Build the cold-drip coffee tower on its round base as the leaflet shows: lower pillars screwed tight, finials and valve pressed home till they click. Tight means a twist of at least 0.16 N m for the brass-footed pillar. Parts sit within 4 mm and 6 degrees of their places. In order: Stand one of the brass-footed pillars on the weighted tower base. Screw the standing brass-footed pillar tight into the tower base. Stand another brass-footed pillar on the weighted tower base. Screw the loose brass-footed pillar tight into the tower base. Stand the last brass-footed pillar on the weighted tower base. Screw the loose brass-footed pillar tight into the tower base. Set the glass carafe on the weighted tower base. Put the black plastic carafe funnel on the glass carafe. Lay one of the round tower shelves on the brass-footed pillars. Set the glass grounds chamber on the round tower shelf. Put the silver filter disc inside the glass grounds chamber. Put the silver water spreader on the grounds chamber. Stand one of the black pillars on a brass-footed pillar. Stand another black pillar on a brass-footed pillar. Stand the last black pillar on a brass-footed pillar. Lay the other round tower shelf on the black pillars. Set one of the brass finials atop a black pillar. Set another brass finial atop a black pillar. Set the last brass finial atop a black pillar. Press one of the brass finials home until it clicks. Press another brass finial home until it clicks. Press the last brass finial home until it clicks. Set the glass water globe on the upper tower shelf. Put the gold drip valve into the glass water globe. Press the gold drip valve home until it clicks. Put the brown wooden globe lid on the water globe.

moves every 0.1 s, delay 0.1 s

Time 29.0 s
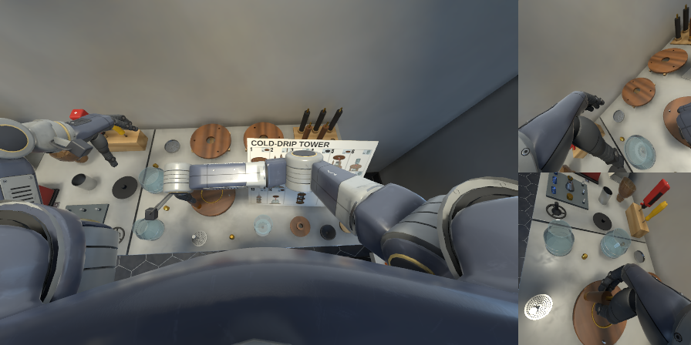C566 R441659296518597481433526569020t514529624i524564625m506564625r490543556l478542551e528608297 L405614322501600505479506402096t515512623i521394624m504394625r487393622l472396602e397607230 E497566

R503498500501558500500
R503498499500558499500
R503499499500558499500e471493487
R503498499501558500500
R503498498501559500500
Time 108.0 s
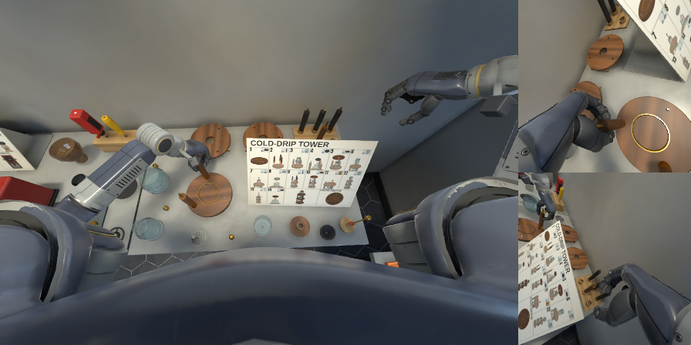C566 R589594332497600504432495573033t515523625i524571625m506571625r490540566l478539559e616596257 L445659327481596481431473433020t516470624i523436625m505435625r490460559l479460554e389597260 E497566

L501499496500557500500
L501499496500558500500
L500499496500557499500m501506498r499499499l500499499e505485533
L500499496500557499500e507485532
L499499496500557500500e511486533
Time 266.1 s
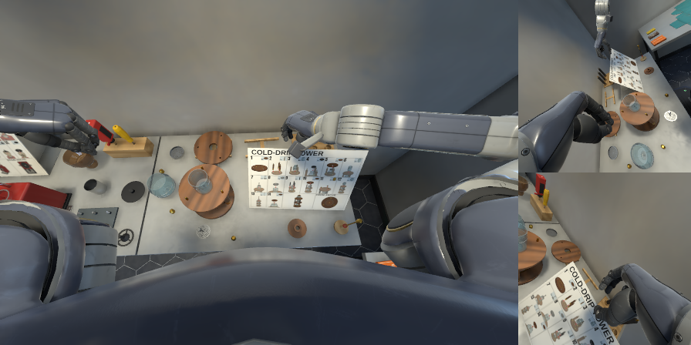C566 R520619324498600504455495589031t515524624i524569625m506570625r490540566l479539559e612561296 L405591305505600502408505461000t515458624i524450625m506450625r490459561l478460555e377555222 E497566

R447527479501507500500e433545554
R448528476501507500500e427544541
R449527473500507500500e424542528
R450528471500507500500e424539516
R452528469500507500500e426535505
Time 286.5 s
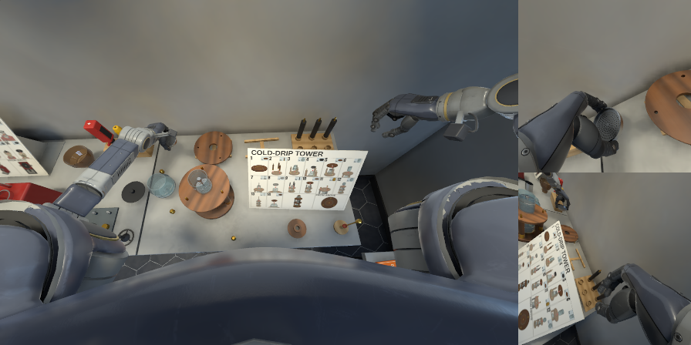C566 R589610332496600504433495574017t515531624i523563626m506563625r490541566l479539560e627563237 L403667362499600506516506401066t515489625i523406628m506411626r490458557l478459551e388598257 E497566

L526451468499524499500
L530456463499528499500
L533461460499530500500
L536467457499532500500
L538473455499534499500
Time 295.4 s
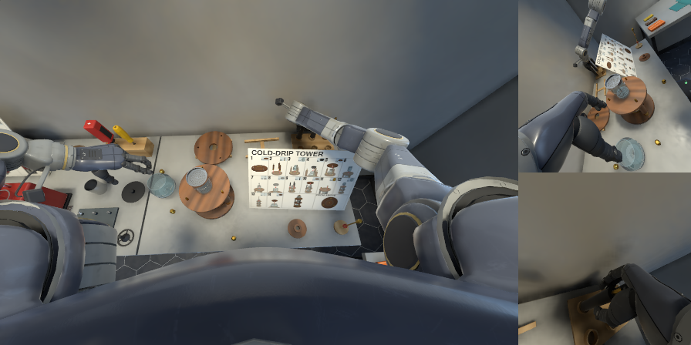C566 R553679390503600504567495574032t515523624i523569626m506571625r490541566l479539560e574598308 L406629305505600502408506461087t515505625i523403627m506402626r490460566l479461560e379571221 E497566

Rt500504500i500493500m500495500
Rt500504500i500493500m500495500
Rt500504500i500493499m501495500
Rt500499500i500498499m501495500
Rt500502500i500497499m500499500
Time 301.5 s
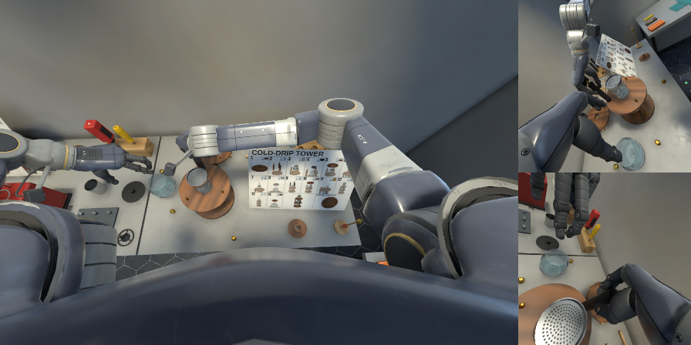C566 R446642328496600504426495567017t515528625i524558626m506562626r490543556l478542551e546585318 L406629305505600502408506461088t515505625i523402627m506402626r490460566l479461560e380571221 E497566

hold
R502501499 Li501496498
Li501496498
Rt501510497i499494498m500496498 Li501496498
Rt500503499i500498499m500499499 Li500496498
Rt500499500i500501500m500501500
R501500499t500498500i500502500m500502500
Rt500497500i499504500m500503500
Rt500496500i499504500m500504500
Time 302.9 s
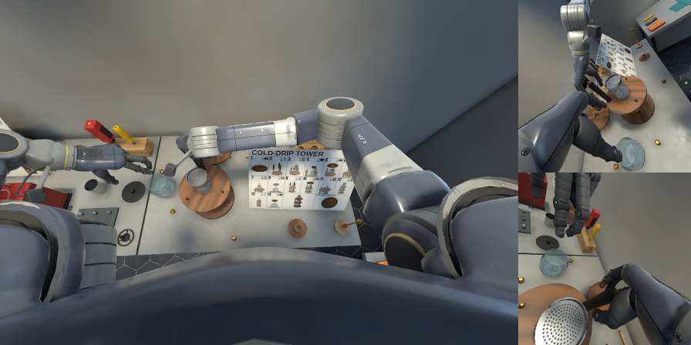C566 R446642328496600504426495567043t515518625i524575626m506575625r490541561l479540556e546585318 L406630305505600502408506461087t515505625i523404627m506402626r490460566l479461560e380571221 E497566

Rr500500502l500500502
Rt500501500r500500502l500500502
hold
Rr500499501
Rr500499501
hold
R501498499t500499500i500501500m500501500r500500501
R501489499
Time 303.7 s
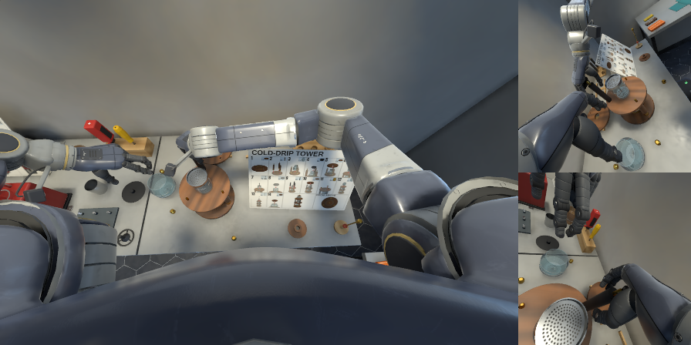C566 R446642328496600504426495567042t515518625i524575625m507575625r490540566l479540559e546585318 L406630305505600502408506461087t515505625i523404627m506402626r490460566l479461560e380571221 E497566

R501478499
R501468499
R502462499e499481507
R503465500e499480507
R507473502500502500500
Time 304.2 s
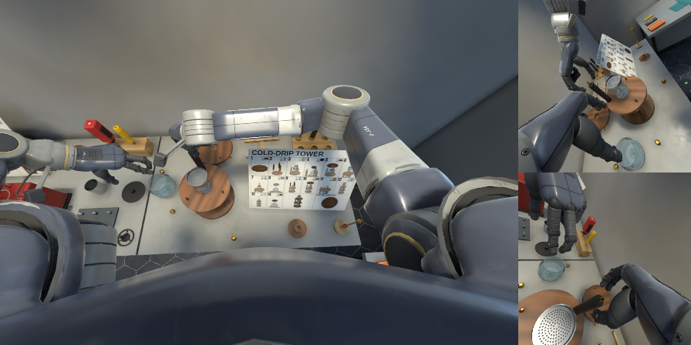C566 R446626329496600504426494567044t515518625i524576625m507576625r490540566l479540559e547577321 L406629305505600502408506461087t515505625i523404627m506402626r490460566l479461560e380571221 E497566

R519485507500507500500
R532495514500511500500
R545503521500515500500e532504499
R553507525500519500500e537504497
R556509526500520500500e538507494
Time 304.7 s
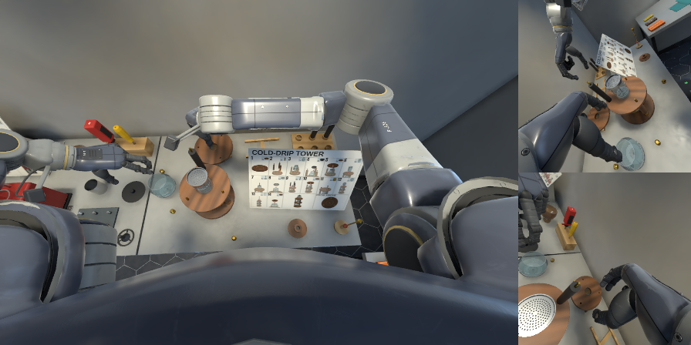C566 R464624338496600505444494582044t515518625i524576625m507576625r490540566l479540559e561578321 L406630305505600502408506461087t515505625i523404627m506402626r490460566l479461560e380571221 E497566

R557510526500520499500e537507492
R557511526500520499500e536508489
R556512527500520500500e534508487 Li501496498
R556513527500520500500e532508486 Li501496498
R557513527500520499500e529507485
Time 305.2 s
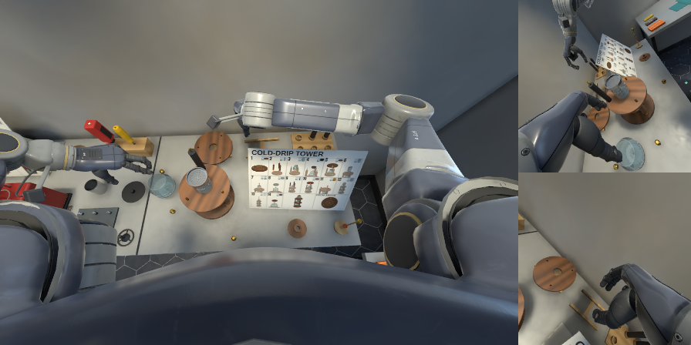C566 R495630353498600505478494597044t515518625i524576625m507576625r490540566l479540559e581582315 L406629305505600502408506461087t515505625i524404627m506402626r490460566l479461560e379571221 E497566

R556514526500520500500e526507484
R556514526500521500500e523506485 Li500495498
R556515526500521499500e519506486
R556515526500520499500e516506487
R556516526500519500500e514505488 Li500496498
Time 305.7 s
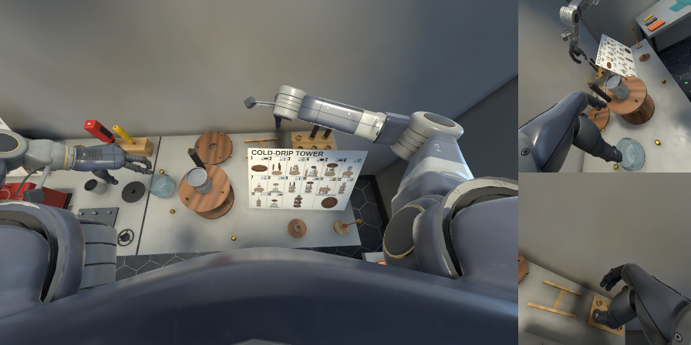C566 R525639368501600505517495598044t515518625i524576625m507576625r490540566l479540559e593586306 L406629305505600502408506461087t515505625i524403627m506402626r490460566l479461560e379571221 E497566

R556516527500520500500e510505490
R555516527500520500500e506505492
R554518526501520500500e503504495
R554519525501519499500e500504497
R551519524500518499500e496504500
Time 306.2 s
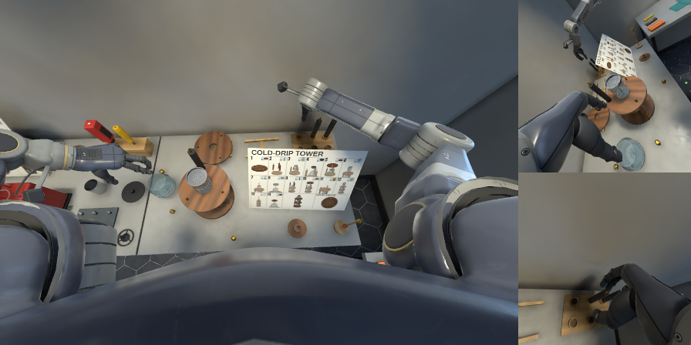C566 R555649383502600504552495586044t515518625i524576625m507576625r490540566l479540559e596588302 L406629305505600502408506461087t515505625i523404627m506402626r490460566l479461560e379571221 E497566

R543518520500515500500e493503503
R533517515501512500500e492503504
R519516509501508500500
R509515503
R503508500
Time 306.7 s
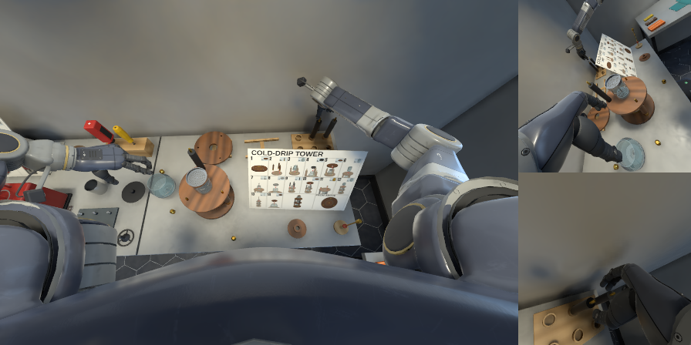C566 R570658390503600503567496574044t515518625i524576625m507576625r490540566l479540559e592591303 L406630305505600502408506461087t515505625i523404627m506402626r490460566l479461560e379571221 E497566

R501502499
hold
hold
R500502499
R500507500 Li501496498
R500516499 Li501496498
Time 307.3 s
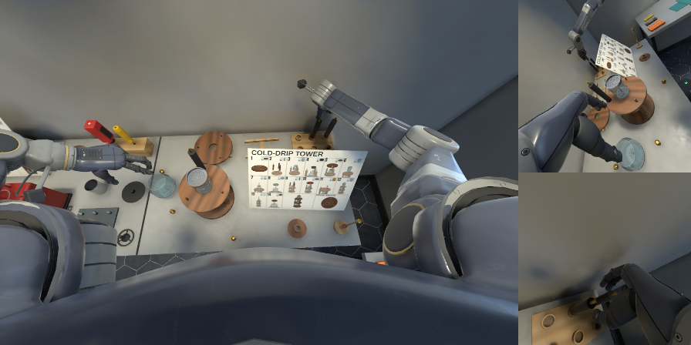C566 R570660391503600504567495574044t515518625i524576625m507576625r490540566l479540559e592592303 L406630305505600502408506461087t515505625i523404627m506402626r490460566l479461560e379571221 E497566

R501524499500501500500
R501531499
R500534499e485510503
R501530499e486507503
R501521499e489506502
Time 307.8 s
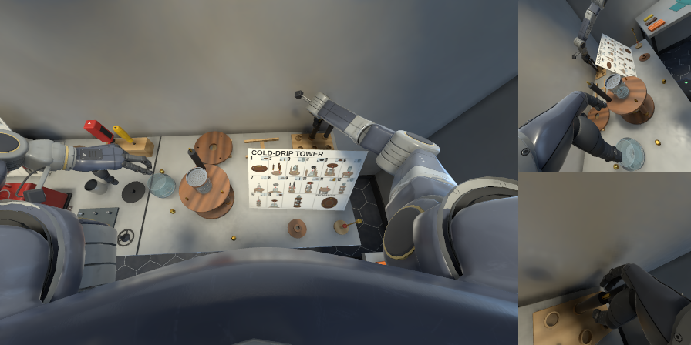C566 R570675391503600503567495574044t515518625i524576625m507576625r490540566l479540559e585597304 L406629305505600502408506461087t515505625i524404627m506402626r490460566l479461560e379571221 E497566

R501510499e493503501
R501503498
hold
hold
Rt500505500i500496500m500495500
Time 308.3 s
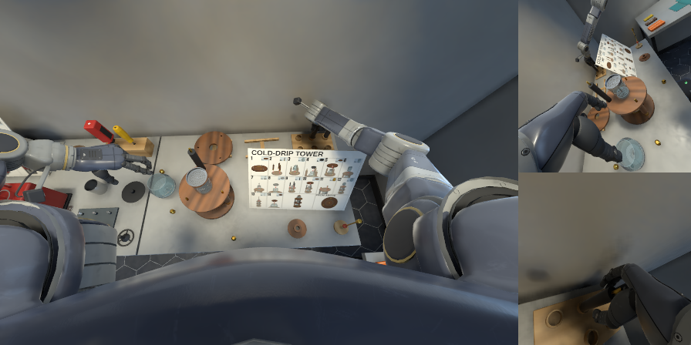C566 R570680391503600504567495574044t515518625i524576625m507576625r490540566l479540559e584598304 L406630305505600502408506461087t515505625i524404627m506402626r490460566l479461560e379571221 E497566

Rt500506500i500495500
Rm500495500
Rt500505500i500495500m500495500
Rt500505500i500495500m500495500
Rt500505500m500495500
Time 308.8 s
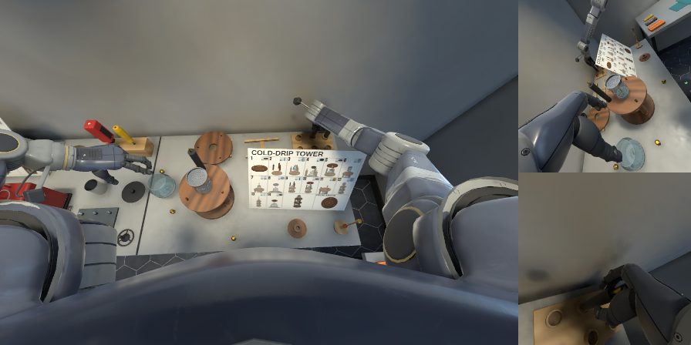C566 R570679390503600504567495574029t515525625i524569625m507569625r490540566l479540559e584598304 L406630305505600502408506461087t515505625i524404627m506402626r490460566l479461560e379571221 E497566

Rt500505500i500495500m500494500
Rt500505500i500495500m500495500
Rt500505500i500495500m500494500
Rt500500499i500495500m500499500
Rt500505498i500499499m500498498
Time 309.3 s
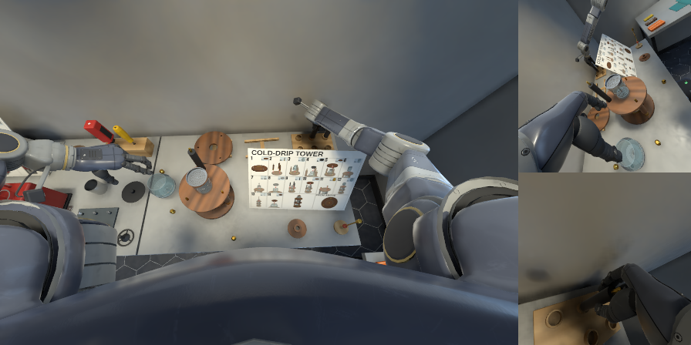C566 R570679391503600504567495574020t515528625i524563626m507563626r490540566l479540559e584598304 L406630305505600502408506461087t515505625i524404627m506402626r490460566l479461560e379571221 E497566

Rt501511497i499498499m499496498r500500498l500500498
Rt501513497i499498499r500500497
Rt501510498l501500497
Rt501508498i499496499r500500497
Ri499495498m500495498r500500497l501501498
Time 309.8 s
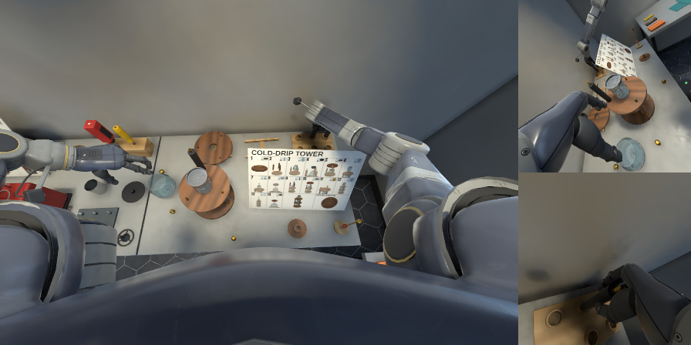C566 R570679391503600504567495574019t515531624i524565626m506563626r490540563l479540556e584598304 L406630305505600502408506461087t515505625i524404627m506402626r490460566l479461560e379571221 E497566

Rt500508498l500500498
R500498499r500500497l500500498
R500491499t500509498l500500498
R500481499r500501497l500501498 Li500496498
R498469499500499500500r500501497l500501498 Li500496498
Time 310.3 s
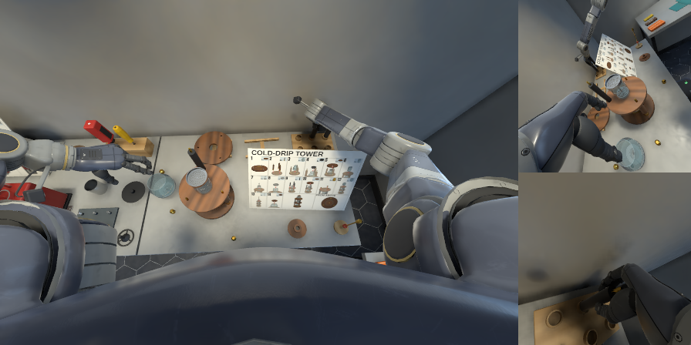C566 R570676390503600504567495574019t515530624i523564625m506563625r490540559l479540553e585597303 L406630305505600502408506461087t515505625i524404627m506402626r490460566l479461560e379571221 E497566

R493460498500498500500t500510497l500501498e515486501 Li500496498
R482454497500496500500t500511497m500495498r499501498e512483504
R470454494500494500500i499495499l500501499e506484507 Li500495498
R460458492500492500500m500494498r499501499e500487509
R453464489500491500500r500502499e494489511
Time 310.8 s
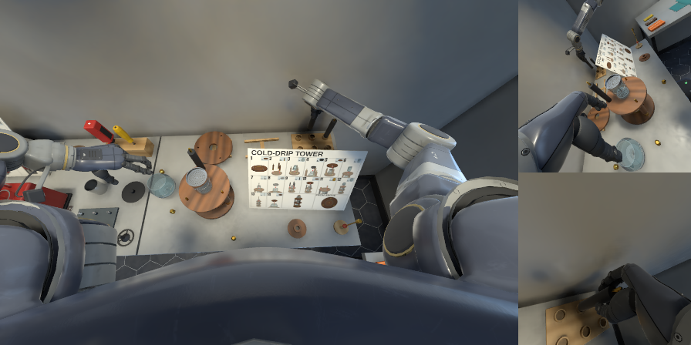C566 R557653389503600505560494579018t515530624i523564625m506563625r490542556l478542551e591589305 L406629305505600502408506461087t515505625i523403627m506402626r490460566l479461560e379571221 E497566

R449469487500490500500i500494499e490490512
R448473484499489500500e487492512 Li501496498
R448477480499488500500e485494512 Li501496498
R448479478500488500500e484494511
R449482475500488501500e482495511 Li500496498
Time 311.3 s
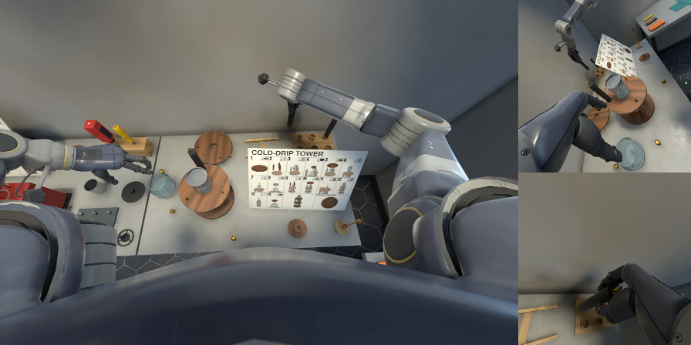C566 R529638380503600505542494590018t515530624i524563625m506563625r490543556l478542551e584585311 L406629305505600502408506461087t515505625i524403627m506402626r490460566l479461560e379571221 E497566

R449484472500487501500e482496510 Li500496498
R451487468500486500500e481497509 Li500496498
R453488465500487500500e480498508
R455490462499487500500e479498508
R457491459499486500500e478500507
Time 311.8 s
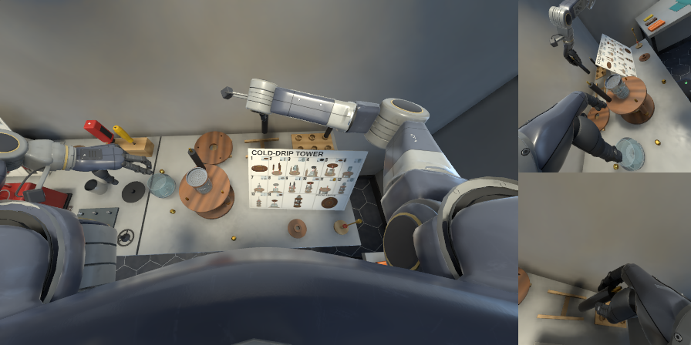C566 R502632362501600505519494598018t515530624i524563625m506563625r490543556l478542551e574583316 L406630305505600502408506461087t515505625i523404627m506402626r490460566l479461560e379571221 E497566

R460493455500486500500e478501505
R463494453500487501500e477501504
R466496451500487501500e476502503
R468498449500487500500e474504502
R471499447499487500500e473504501
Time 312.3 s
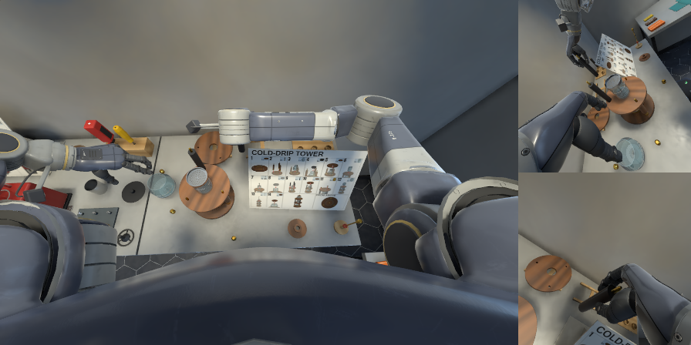C566 R481629337500600506494494600018t515530624i524563625m506563625r490543556l478542551e561584318 L406630305505600502408506461087t515505625i523404627m506402626r490460566l479461560e379571221 E497566

R474500445499488500500e472504500
R478502446500489500500e472505498
R481504449500489500500e472506496
R486506456500491500500e477508495
R490508466500493501500e482507495
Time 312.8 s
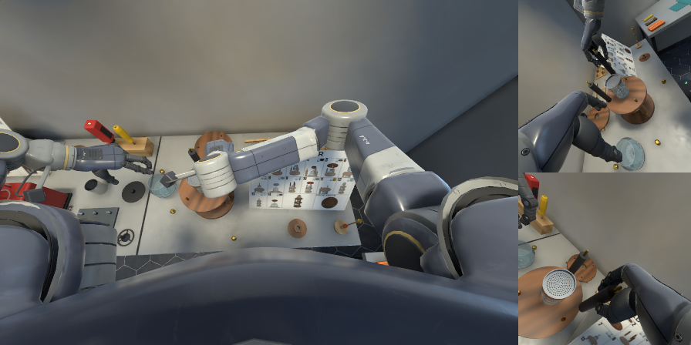C566 R469631309499600506473494596018t515530624i524563625m506563625r490543556l478542551e547588317 L406630305505600502408506461087t515505625i523404627m506402626r490460566l479461560e380571221 E497566

R495511480
R499513491499498500500
R501509497
hold
hold
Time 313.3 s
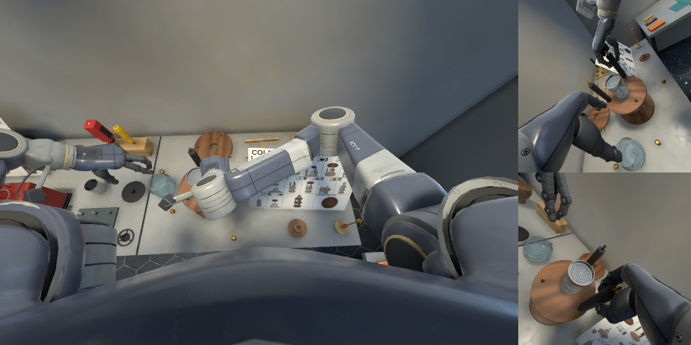C566 R468636304499600505469495595018t515530624i524563625m506563625r490543556l478542551e544590316 L406629305505600502408506462087t515505625i523404627m506402626r490460566l479461560e379571221 E497566

hold
R501500499501500501500
R502502499501500502500
R502504499t500511497i498494498m500495498
R502505499
R502506499
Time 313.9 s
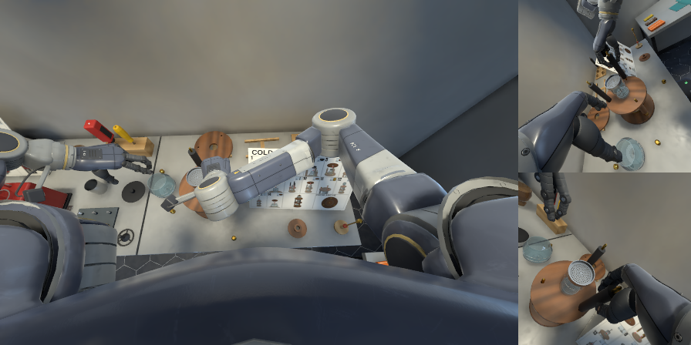C566 R468637304497600506470494595018t515530624i523563625m506563625r490543556l478542551e545591315 L406629305505600502408506461087t515505625i523404627m506402626r490460566l479461560e379571221 E497566

R501505499
R501503499
R501502499
hold
hold
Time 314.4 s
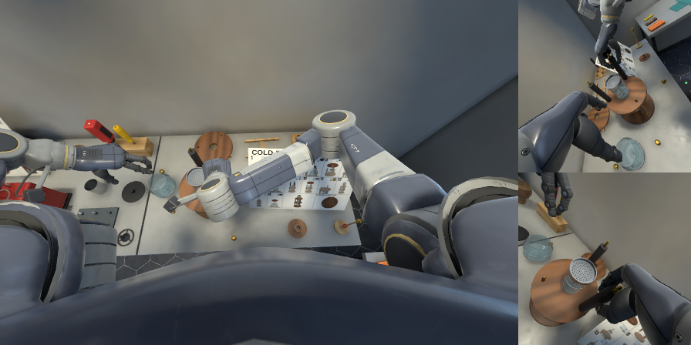C566 R468639304497600506470494595018t515530624i523563625m506563625r490543556l478542551e546592315 L406629305505600502408506461087t515505625i523403627m506402626r490460566l479461560e379571221 E497566

hold
R501503499
R501506499
R501507499
R501505499
R501503499
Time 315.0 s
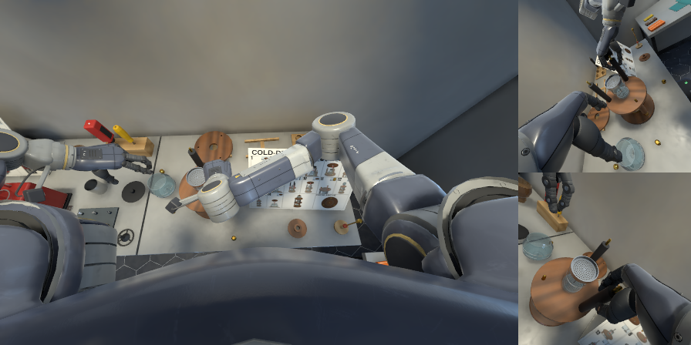C566 R468642304497600506469494595018t514530624i523563625m506563625r490543556l478542551e546593314 L406629305505600502408506461087t515505625i523403627m506402626r490460566l479461560e379571221 E497566

Re498497501
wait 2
Rt500508498i499496499m500496499
Rt500503500i500498500m500499500
Rt500499500i500501500m500501500
Rt500498500i500502500m500502500
Rt500497500i500504500m500504500
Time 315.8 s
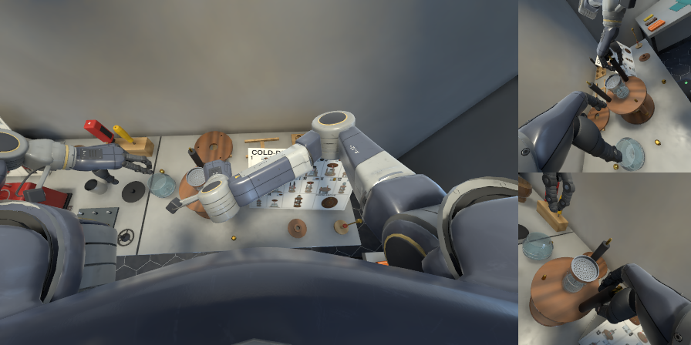C566 R468642304497600506470494595021t514529625i523564626m506564626r490543556l478542551e546592315 L406629305505600502408506461087t515505625i523403627m506402626r490460566l479461560e379571221 E497566

Rt500496500i500505500m500505500
Rt501490500i500510500m500510500r500498504l501498502
Rt501492500i500508500r500499503l500499503
Rr500498507l501498506
Rr500500504l500500504
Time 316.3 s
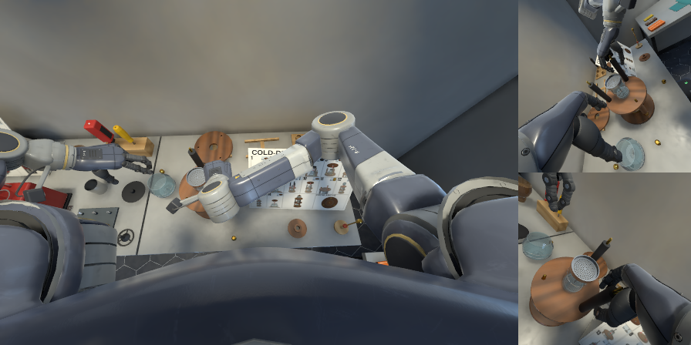C566 R468643304497600506470494595040t515519625i523574626m506574626r490542559l478541553e546592315 L406629305505600502408506461087t515505625i523403627m506402626r490460566l479461560e379571221 E497566

Rr500499503l500499502
Rr500500502l500500502
Rr500500502
Rr500500502
Rr500500502l500500501
Rl500500501
Rr500499501
R502497499t500499500i500501500m500502500r500499501
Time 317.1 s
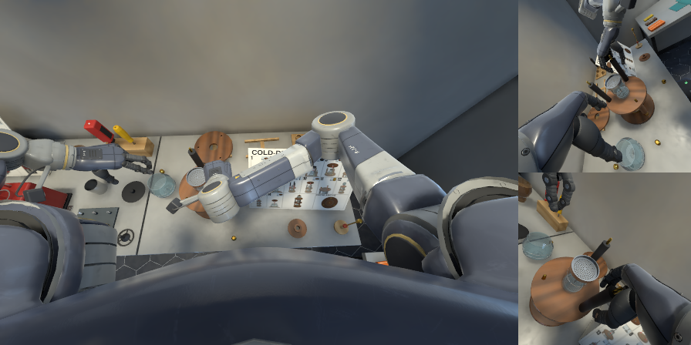C566 R468642304497600506470494595042t515518625i523575626m506575626r490541565l478540559e546592315 L406629305505600502408506461087t515505625i523403627m506402626r490460566l479461560e379571221 E497566

R502489499l501499501 Li500496498
R501480499m500501500
R500469499
R501462499e492485506 Li501496498
R502465499e493484507 Li501496498
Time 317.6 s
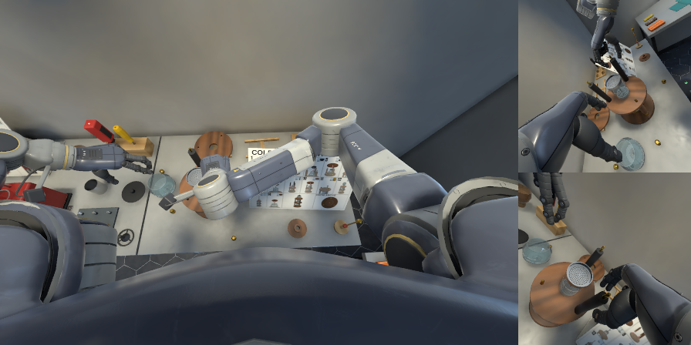C566 R468630304497600506470494595044t515518625i523576626m506576626r490540566l479539560e544588316 L406629305505600502408506461087t515505625i523403627m506402626r490460566l479461560e379571221 E497566

R505474502500501500500
R515485509500504500500
R527493518500507500500 Li500496498
R538500526500509500500e539500501 Li500496498
R546505531500511500500e548499499 Li500496498
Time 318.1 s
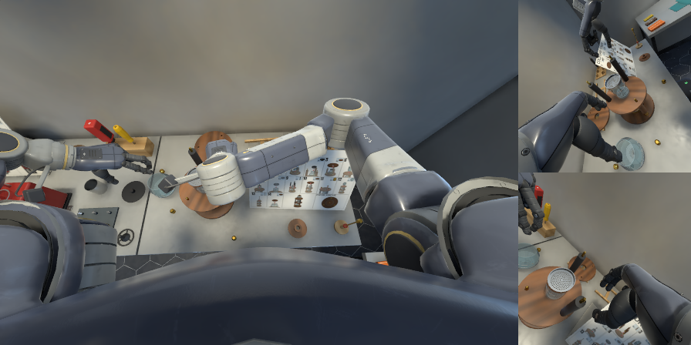C566 R478623312497600506478494597044t515518625i523576626m506576626r490540566l479539560e554586318 L406629305505600502408506461087t515505625i523403627m506402626r490460566l479461560e380571221 E497566

R550508534500512500500e553500494
R551509535500512499500e552501489
R550509534500512499500e551499486
R550510534500513500500e548498483
R550511535501513500500e545497480
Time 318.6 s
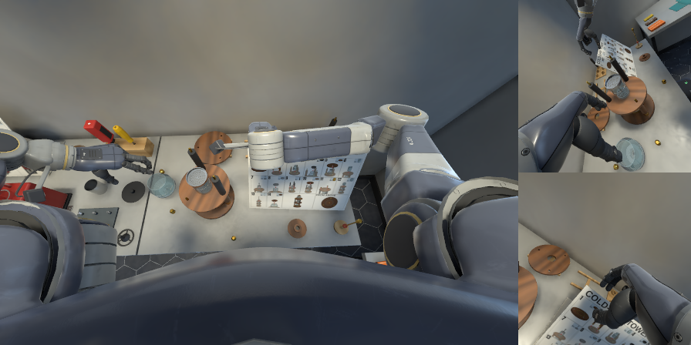C566 R505628331499600506501494600044t515518625i523576626m506576626r490540566l479539560e583585312 L406629305505600502408506461087t515505625i523403627m506402626r490460566l479461560e379571221 E497566

R551512535501513499500e539497479
R551512535500512500500e536497477
R550512534500512500500e530498478
R550513534500513500500e524498480
R549513535500512500500e519498483
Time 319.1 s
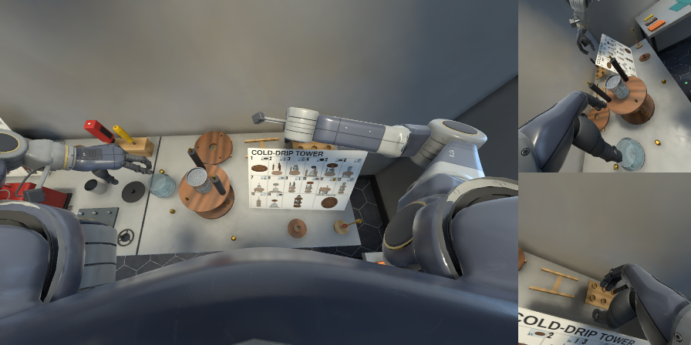C566 R532635351501600505525495597044t515518625i523576626m506576626r490540566l479539560e601584300 L406629305505600502408506461087t515505625i523403627m506402626r490460566l479461560e379571221 E497566

R549514535500512500500e515500485
R550514534500512500500e511500488
R550514534501512500500e507500492
R549514534501513500500e503500496
R549516534500513500500e499501500
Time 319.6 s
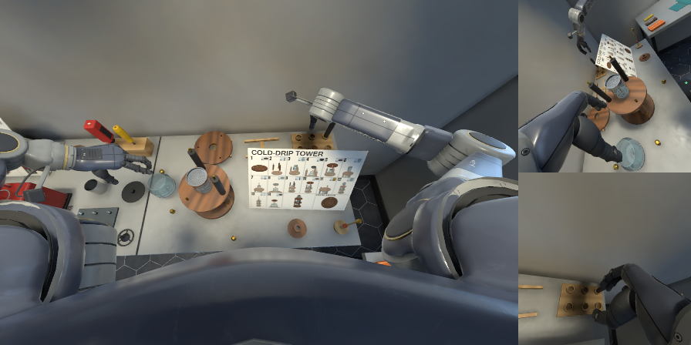C566 R556642368502600505544495589044t515518625i523576626m506576626r490540566l479539560e607584295 L406629305505600502408506461087t515505625i523403627m506402626r490460566l479461560e379571221 E497566

R548517534500512499500e496502503
R546517533501511499500e493503507
R544518531501511500500e490503509
R537517526501510500500e488503511
R528516519501507500500
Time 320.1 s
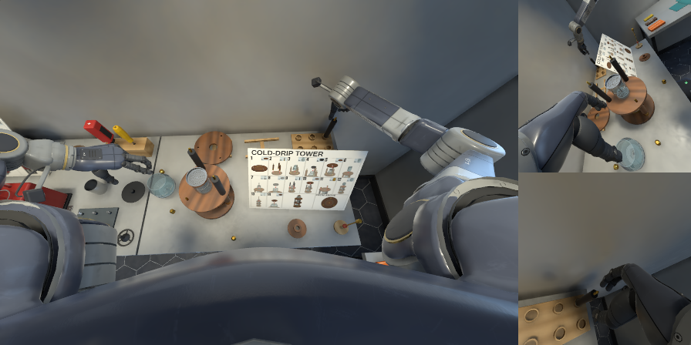C566 R583653388503600504564495576044t515518625i523576626m506576626r490540566l479539560e603585298 L406629305505600502408506461087t515505625i523403627m506402626r490460566l479461560e379571221 E497566

R516515511501504500500
R507514505
R501508501500501499500
R500502499
hold
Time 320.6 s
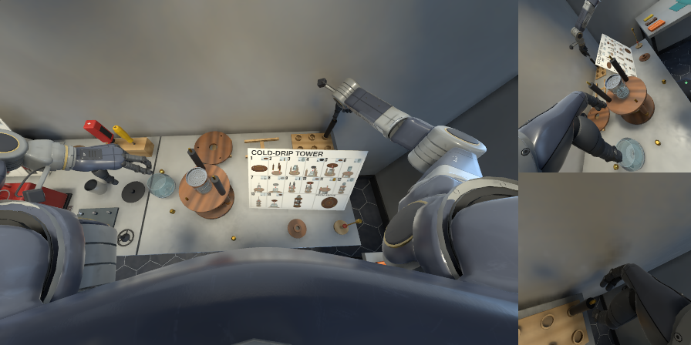C566 R588659391504600504567495574044t515518625i523576626m506576626r490540566l479539560e600587300 L406629305505600502408506461087t515505625i523403627m506402626r490460566l479461560e379571221 E497566

hold
R500500499
hold
R500501499
R500504499
R500511500
R500520500
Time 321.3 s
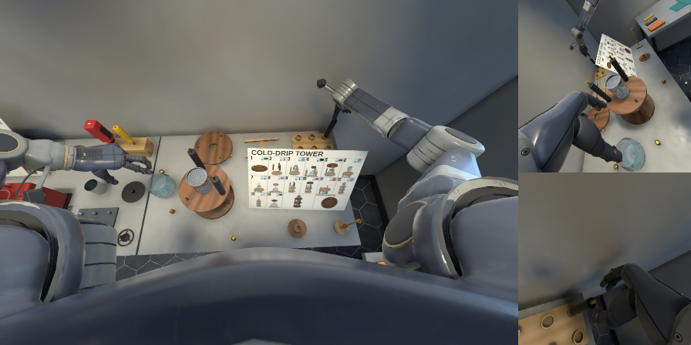C566 R588660391504600504567495574044t515518625i523576626m506576626r490540566l479539560e598588300 L406629305505600502408506461087t515505625i523403627m506402626r490460566l479461560e379571221 E497566

R500528499e488510503
R500534498e486511504
R501533499e484511504
R500526499
R500516499
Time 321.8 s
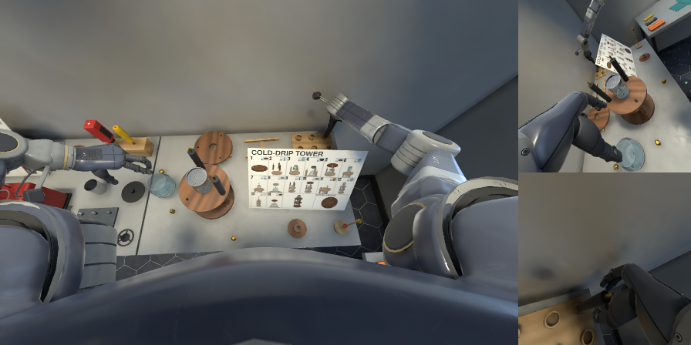C566 R588676391504600503567495574044t515518625i523576626m506576626r490540566l479539560e591594302 L406629305505600502408506461087t515505625i523403627m506402626r490460566l479461560e379571221 E497566

hold
hold
hold
hold
Rt500506500i500495500m500495500
hold
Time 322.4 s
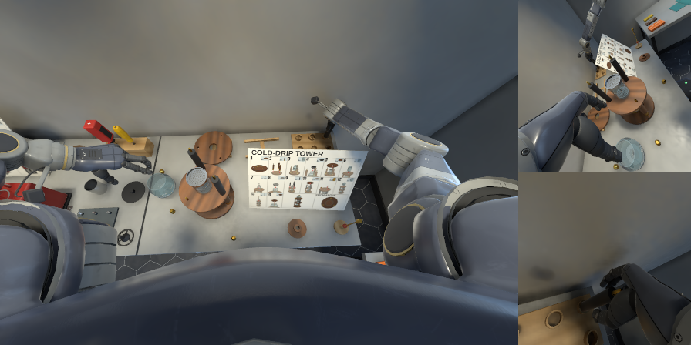C566 R588679392504600504567495574044t515518625i523576626m506576626r490540566l479539560e590595302 L406629305505600502408506461087t515505625i523403627m506402626r490460566l479461560e379571221 E497566

Ri500495500m500495500
Rt500505500i500494500m500494500
Rt500505500i500495500m500495500
Rt500505500i500494500m500494500
Rt500505500i500494500m500494500
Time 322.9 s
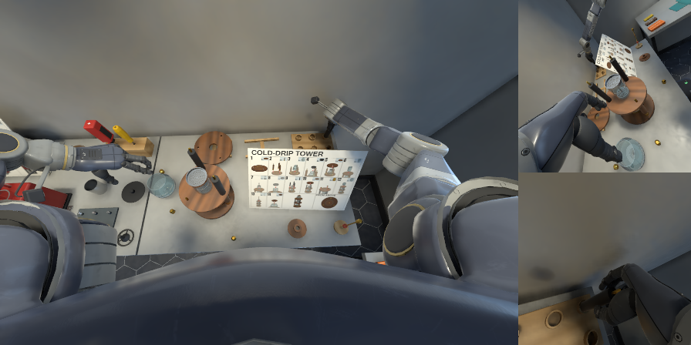C566 R588679391504600504567495574026t515526625i523567626m506567626r490540566l479539560e590595302 L406629305505600502408506461087t515505625i523403627m506402626r490460566l479461560e379571221 E497566

Rt500505500i500494500m500494500
Rt500502500i500494500m500494500
Rt500504499i500498499m500499499
Rt501509497i500498498m500498498r500500498l500500498
Rt501514496i499497498m500497497r500500497
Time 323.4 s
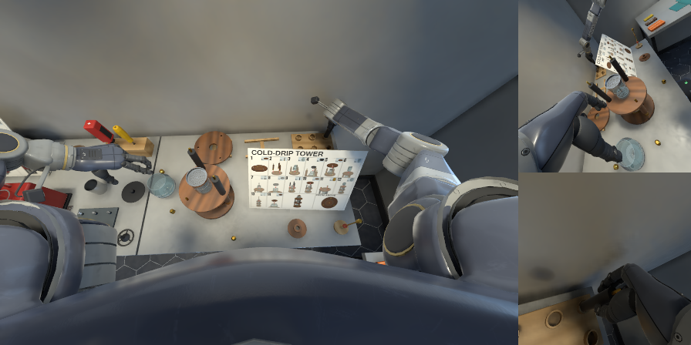C566 R588679392504600504567495574020t515528625i524562626m506563626r490540566l479539560e590595302 L406629305505600502408506461087t515505625i523403627m506402626r490460566l479461560e379571221 E497566

Ri499495498m500495497l501500497
Ri499494499m500494498r500500497l501501497
Rr500500497
Rr500500497l500500498
Ri499494498r500500497l500500498
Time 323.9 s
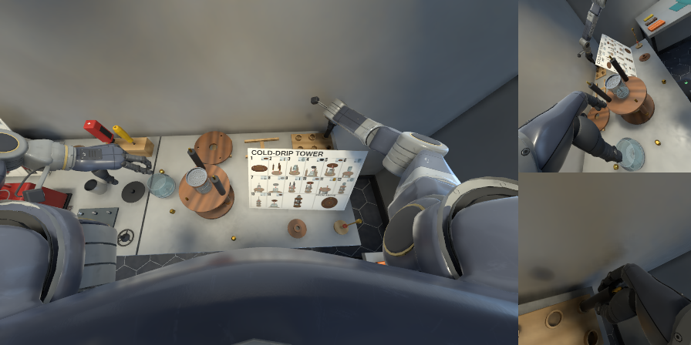C566 R588679391504600504567495574018t515530624i524563626m506563625r490540562l479540556e590595302 L406629305505600502408506461087t515505625i523403627m506402626r490460566l479461560e379571221 E497566

R500495499
R500487499r500501497l500501498
R501475498
R499462498501499501500e519485496
R495452495501498501500r499501498l500501498e522481495
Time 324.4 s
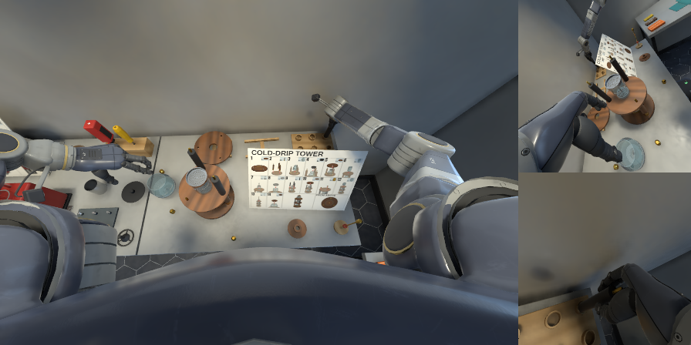C566 R588672391504600504567495574018t515530624i524562625m506563625r490541558l479540553e596591300 L406629305505600502408506461087t515505625i523403627m506402626r490460566l479461560e379571221 E497566

R490446492500496500500e521480495
R483445488499495500500e519480495
R476446484499493500500r500502499l500501499e517480495
R470450480499491500500e514481496
R465454478500489500500e510482498
